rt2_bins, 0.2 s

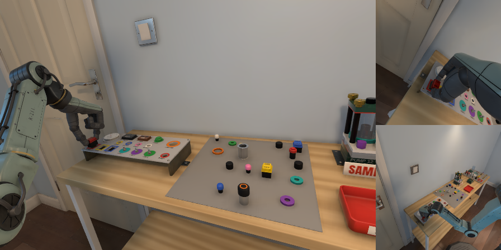R 379 394 82, 0 0 -100, 91 42 0, 15, tips 19 30 148, 21 76 150, 8 54 76, -13 52 68. Camera 244 -344 333, 57 74 -35, 76 -64 -12

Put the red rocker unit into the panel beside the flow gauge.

0 129 128 128 127 130 127 254 128 128 128 128 128 128 128 128 128 128 128 128
